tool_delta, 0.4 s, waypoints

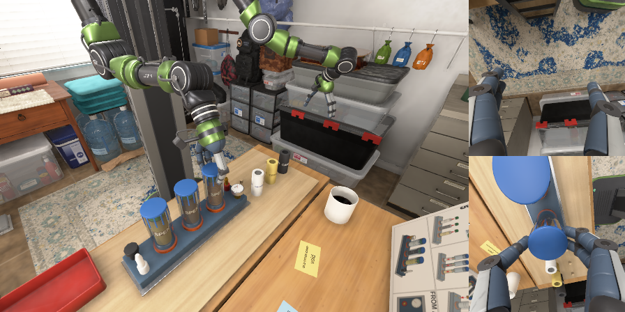R -59 366 431, -1 100 0, -56 -1 83, 48, tips 0 -33 145, 12 32 146, -12 33 147. L 388 413 940, 0 100 0, -55 0 84, 126, tips 0 75 145, 12 -74 147, -12 -74 147. Base. Camera 1383, 0 59 81, 100 1 0

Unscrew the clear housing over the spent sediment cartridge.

R500499500501499490508t500495500i500505500m500505500 L500500500 B500500500
